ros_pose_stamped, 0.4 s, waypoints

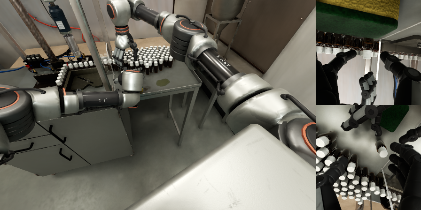R 748 -221 990, 0 0 -100, -28 96 0, 78, tips 0 -48 145, 23 47 147, 0 47 147, -23 47 147. L 701 -175 933, 84 -10 -53, 10 99 -2, 44, tips 0 31 145, 23 -94 136, 0 -30 147, -23 -95 135. Camera 117 -39 1371, 56 -33 -76, -50 -86 0
right_pose: {position: {x: 0.7477, y: -0.2209, z: 0.9901}, orientation: {x: -0.139, y: 0.990, z: -0.001, w: 0.000}}
right_gripper: {position: 0.0778}
right_thumb: {thumb_x: 0.0000, thumb_y: -0.0484, thumb_z: 0.1453}
right_index: {index_x: 0.0230, index_y: 0.0468, index_z: 0.1469}
right_middle: {middle_x: 0.0000, middle_y: 0.0471, middle_z: 0.1471}
right_ring: {ring_x: -0.0230, ring_y: 0.0469, ring_z: 0.1470}
left_pose: {position: {x: 0.7015, y: -0.1753, z: 0.9333}, orientation: {x: 0.036, y: 0.873, z: -0.034, w: 0.484}}
left_gripper: {position: 0.0438}
left_thumb: {thumb_x: 0.0000, thumb_y: 0.0315, thumb_z: 0.1448}
left_index: {index_x: 0.0230, index_y: -0.0940, index_z: 0.1362}
left_middle: {middle_x: 0.0000, middle_y: -0.0301, middle_z: 0.1467}
left_ring: {ring_x: -0.0230, ring_y: -0.0955, ring_z: 0.1354}

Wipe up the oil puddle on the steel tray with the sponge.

right_pose: {position: {x: 0.7080, y: -0.2099, z: 0.9801}, orientation: {x: -0.348, y: 0.937, z: -0.002, w: 0.001}}
right_gripper: {position: 0.0781}
right_thumb: {thumb_x: 0.0000, thumb_y: -0.0488, thumb_z: 0.1452}
right_index: {index_x: 0.0230, index_y: 0.0474, index_z: 0.1468}
right_middle: {middle_x: 0.0000, middle_y: 0.0467, middle_z: 0.1471}
right_ring: {ring_x: -0.0230, ring_y: 0.0467, ring_z: 0.1473}
left_pose: {position: {x: 0.6135, y: -0.1477, z: 0.9633}, orientation: {x: 0.035, y: 0.874, z: -0.032, w: 0.484}}
left_gripper: {position: 0.0457}
left_thumb: {thumb_x: 0.0000, thumb_y: 0.0333, thumb_z: 0.1447}
left_index: {index_x: 0.0230, index_y: -0.1019, index_z: 0.1302}
left_middle: {middle_x: 0.0000, middle_y: -0.0309, middle_z: 0.1466}
left_ring: {ring_x: -0.0230, ring_y: -0.1004, ring_z: 0.1314}
